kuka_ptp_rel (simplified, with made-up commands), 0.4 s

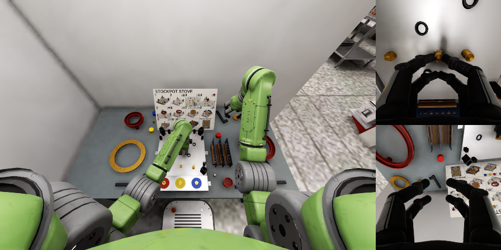R joints 4 -17 89 59 117 151 27, 528 -231 320, 28 -2 -96, 7 100 0, 30, tips 18 -23 146, 18 23 147, -18 23 147, -18 -23 147. L joints -25 -17 61 50 39 -116 -119, 446 24 56, 0 -1 -100, 100 -5 0, 10, tips 18 13 146, 18 -13 146, -18 -6 143, -18 6 143. Torso joints 807. Base. Head 0 55. Camera 105 -1 823, 57 0 -82, 0 -100 0

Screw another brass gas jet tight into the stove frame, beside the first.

R: PTP_REL {A1 0.02, A2 0.09, A3 -0.07, A4 -0.05, A5 0.04, A6 -0.03, A7 0.01}
R: GRIP(30.0)
L: PTP_REL {A1 -0.24, A2 -0.95, A3 -1.76, A4 3.78, A5 0.81, A6 -1.77, A7 -23.72}
L: GRIP(0.0)
